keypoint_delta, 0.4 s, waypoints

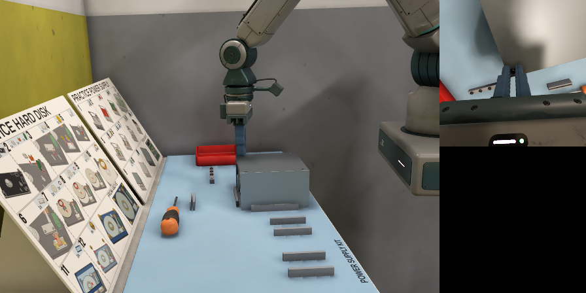R 42 258 1013, 0 100 0, -18 0 -98, 8. Base. Camera 369, -1 24 97, 100 3 0

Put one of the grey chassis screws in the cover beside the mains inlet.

R500499500503500512495500490 B500500500
